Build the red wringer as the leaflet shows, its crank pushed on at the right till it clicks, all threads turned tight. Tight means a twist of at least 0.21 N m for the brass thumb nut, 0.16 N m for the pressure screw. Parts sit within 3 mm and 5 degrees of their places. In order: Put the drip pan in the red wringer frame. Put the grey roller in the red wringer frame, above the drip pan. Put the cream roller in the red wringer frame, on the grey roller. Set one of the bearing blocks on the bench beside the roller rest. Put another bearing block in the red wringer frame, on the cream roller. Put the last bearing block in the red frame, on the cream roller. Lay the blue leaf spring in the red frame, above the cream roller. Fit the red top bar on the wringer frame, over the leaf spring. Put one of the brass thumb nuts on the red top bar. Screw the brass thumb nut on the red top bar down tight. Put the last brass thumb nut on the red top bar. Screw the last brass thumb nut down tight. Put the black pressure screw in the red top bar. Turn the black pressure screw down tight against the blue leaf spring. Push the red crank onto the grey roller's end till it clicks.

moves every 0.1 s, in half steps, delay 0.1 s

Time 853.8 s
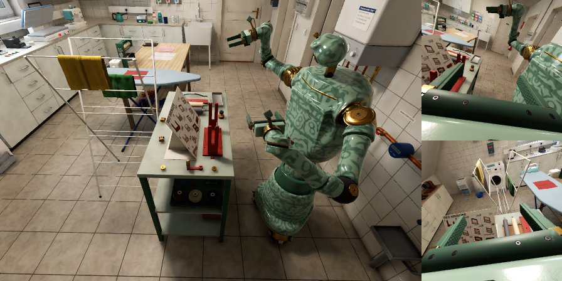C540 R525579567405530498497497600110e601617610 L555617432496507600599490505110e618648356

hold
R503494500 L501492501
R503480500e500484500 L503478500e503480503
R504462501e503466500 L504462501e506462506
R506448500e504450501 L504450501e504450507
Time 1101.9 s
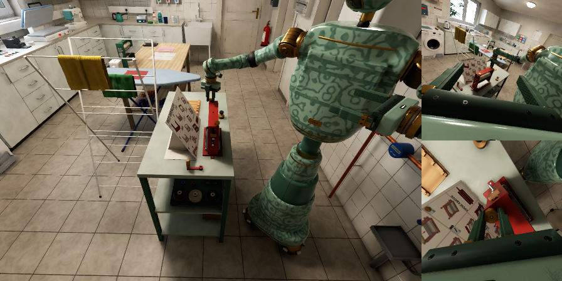C540 R500655528500600500584500445025e565599560 L586562366442507581581490558110e679590343

R504498498501600501500
R504498498501602501500
R504498498501602501500e496490504
R504498498503600500500
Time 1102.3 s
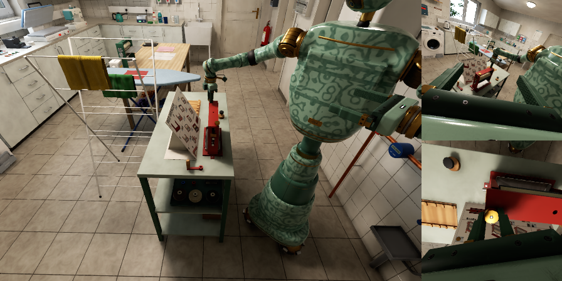C540 R500655528500600500524500403025e565597561 L586562366442507581581490558110e679590343

R506498497501600499500
R506498497501602499500
R504498496501602499500e497490503
R504498496503594500500
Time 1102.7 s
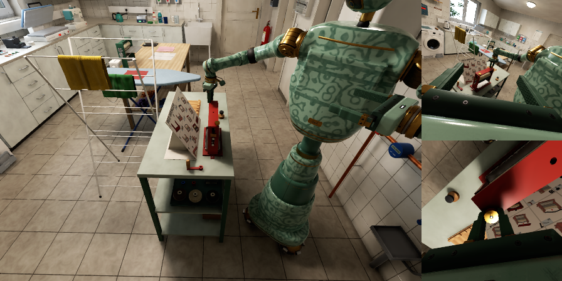C540 R500655528500600500451500413025e564594562 L586562367442507581581490558110e679590343

R504498496501560501500
R504498496500524500500
hold
hold
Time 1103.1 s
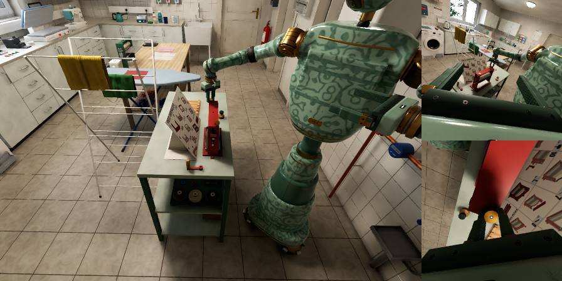C540 R500655528500600501419500442025e564594563 L586562367442507581581490558110e679590343

R503498494499502499531
hold
hold
hold
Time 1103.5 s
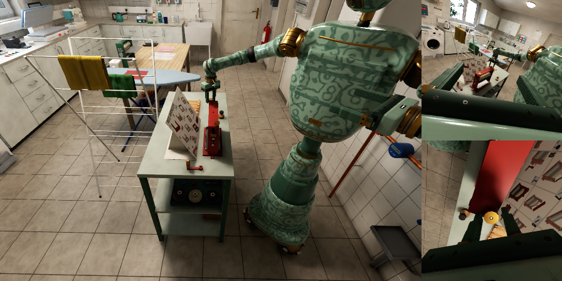C540 R500655528500600500418500442055e564593562 L586562366442507581581490558110e679590343

R500496503
R500472503
R503446506500498500500
R513444521500482500500e520502508
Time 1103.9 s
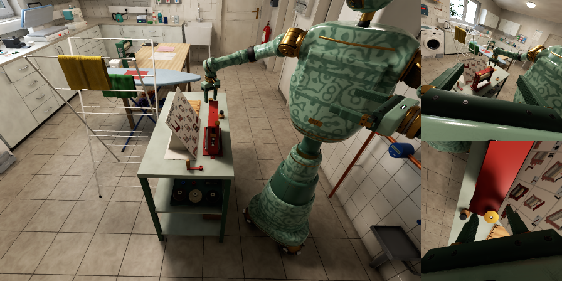C540 R500652528500600500418500443056e563592563 L586562366442507581581490558110e679590343

R524460542499466499500e540522508
R537486568499456499500e558532509
R546514585500452497500e571534507
R547540587500448497500e573546496
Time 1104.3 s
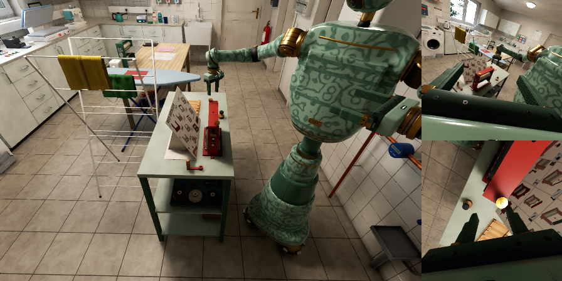C540 R505644536500600500432500427056e571595565 L586563366442507581581490558110e679590343

R544558578500444497500e566554483
R540574568500438497500e555560472
R535584561499430499500
R531592554499424499500
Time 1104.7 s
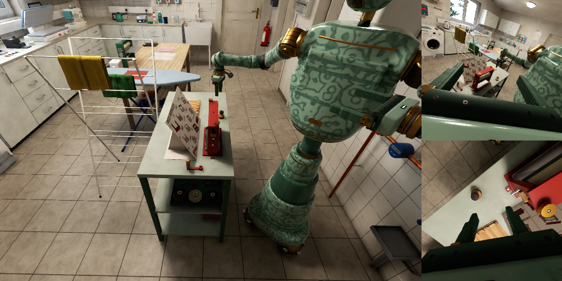C540 R514655553501600500467500406056e585606562 L586562366442507581581490558110e679590343

R528594552499422501500e528536474
R527598548499422501500
R524598542501428501500
R516586529501446501500
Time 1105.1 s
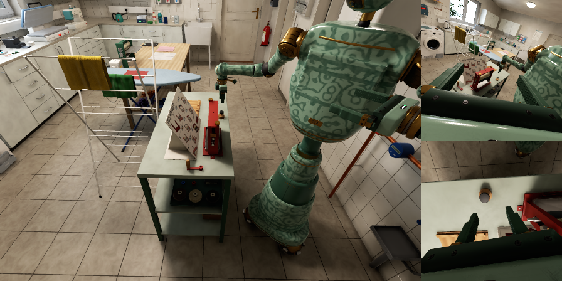C540 R520674565501600499522499402056e591614556 L586562366442507581581490558110e679590343

R512572517501466501500
R504542507501484501500
R501516501
hold
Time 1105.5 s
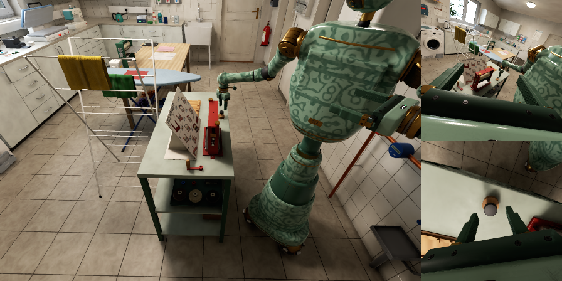C540 R522689569501600501548500412056e591617552 L586562366442507581581490558110e679590343

hold
R497506500499506501500
R494514500499512501500
R492524500500518500500
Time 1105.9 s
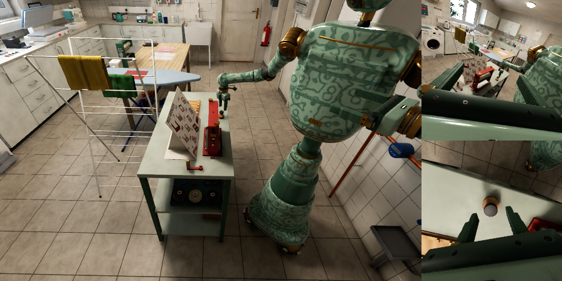C540 R522690570500600501546500411056e590618552 L586562366442507581581490558110e679590343

R490532499500518500500
R493538499499512501500
R496538499499506501500
R500528500500504500500
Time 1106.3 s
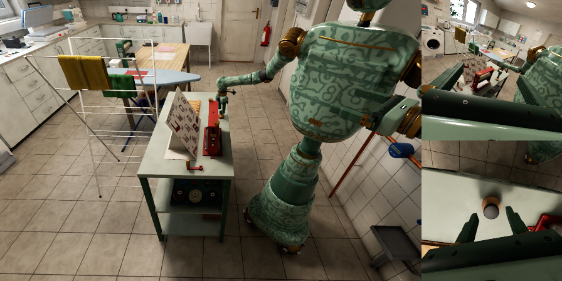C540 R520697570500600500536500407056e586620549 L586562366442507581581490558110e679590343

R500518500
R500510500
hold
hold
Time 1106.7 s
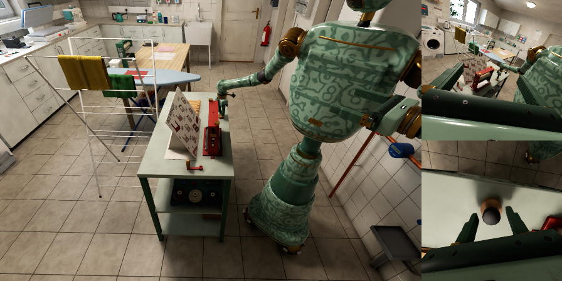C540 R520701570500600500534500406056e584621548 L586562366442507581581490558110e679590343

hold
R503498500500500500460
R501500499500500500460
R500500500500500500461
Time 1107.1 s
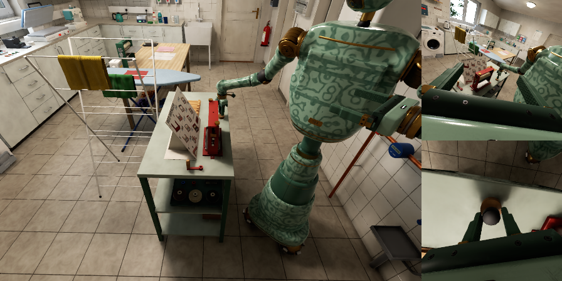C540 R520701570500600500534500406033e584621548 L586562366442507581581490558110e679590343

hold
R500484500
R499456501
R500434497500482503500e527488518
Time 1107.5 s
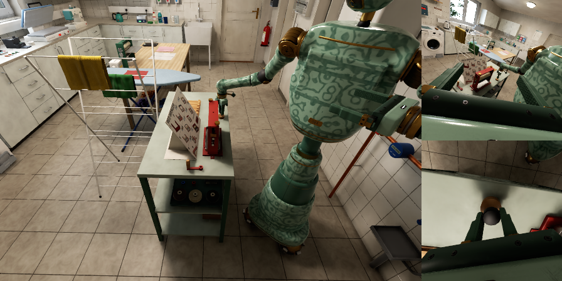C540 R520699569500600500534500406032e585621548 L586562366442507581581490558110e679590343

R503424489500452503500
R505426480502430504500
R504432476502420504500
R504436476500416503500
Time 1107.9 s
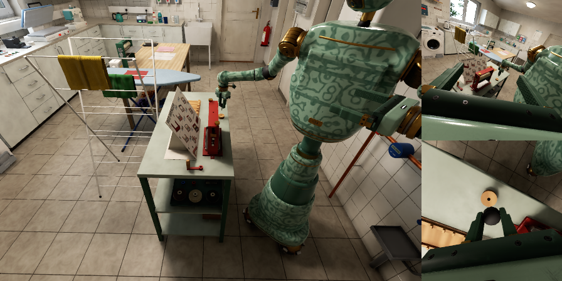C540 R521683566497600501566503425032e592617553 L586562366442507581581490558110e679590343

R504436473500416503500e519472526
R502436469502416504500e515474522
R502436463503416503500e510470524
R500434456503418503500e502466524
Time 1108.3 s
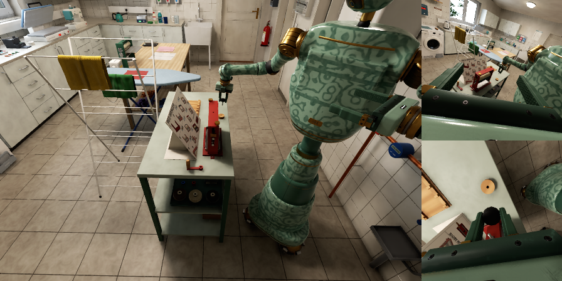C540 R521670560494600501597506478032e597610559 L586562366442507581581490558110e679590343

R497434448503418500500e495480514
R497432439503418500500e486492506
R496430432503418500500e478484512
R491432425504418498500e463486509
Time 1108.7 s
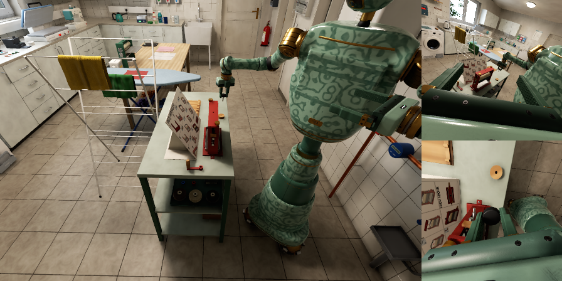C540 R521656547493600500592506538032e596606562 L586562366442507581581490558110e679590343

R487434421504416498500e448486505
R481438418504418498500e435478507
R477446414504418498500e420468506
R470454410503418497500e408468498
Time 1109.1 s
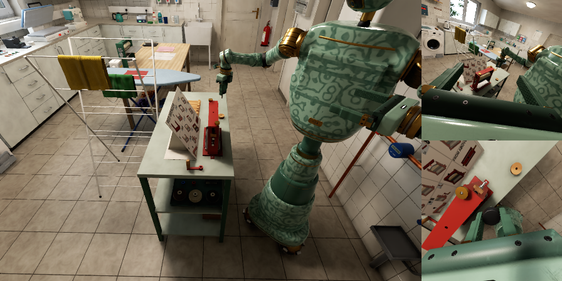C540 R518642530494600501553502585032e586602564 L586562366442507581581490558110e679590343

R464462407503418497500
R463468412501418496500
R463474417501418496500
R467482427500418497500
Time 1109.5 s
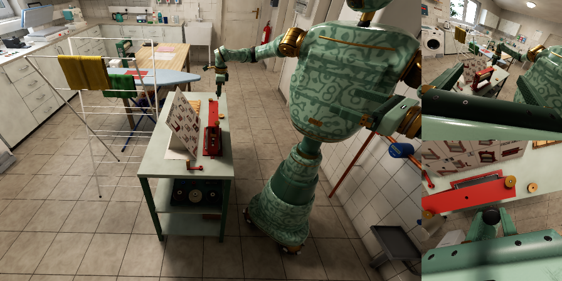C540 R511635511497600501494499600032e565594563 L586562366442507581581490558110e679590343

R473492438498418496500
R479506450498426496500
R484524462498440496500
R488528475499460499500
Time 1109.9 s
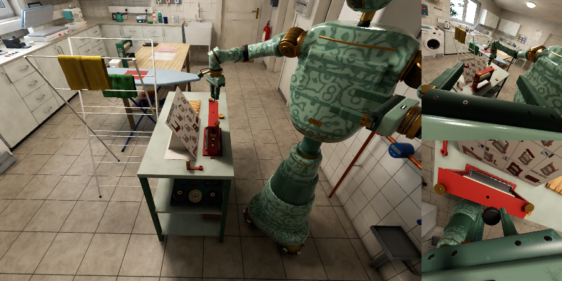C540 R506635499500600501440499580032e551591556 L586562366442507581581490558110e679590343

R494516489497482500500
hold
R501500501
hold
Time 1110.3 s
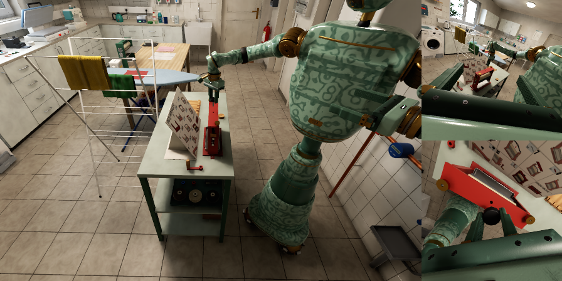C540 R504638497500600499431500572032e549593554 L586562366442507581581490558110e679590343

R500506500
R503516497503500500500
R504522498
R503524500
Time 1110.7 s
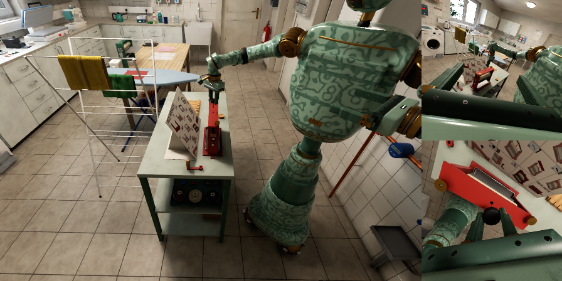C540 R505640497500600501431500572032e549593553 L586562366442507581581490558110e679590343

R503522500
R501518501
R500514500
R500512500
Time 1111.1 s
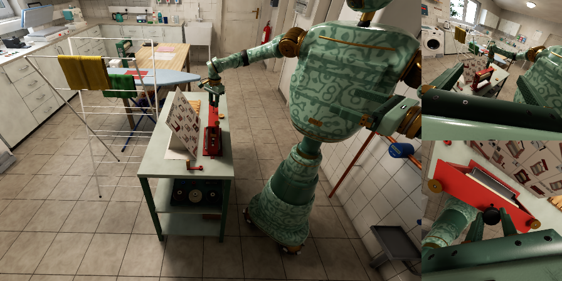C540 R505645497500600501431500572032e550596553 L586562366442507581581490558110e679590343

R500508500
hold
hold
hold
R501502501
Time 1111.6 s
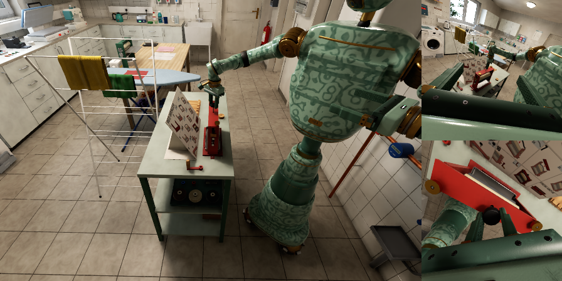C540 R505646497500600501431500572032e551597552 L586562366442507581581490558110e679590343

R501504501
R501506501
R500506500
R500508500
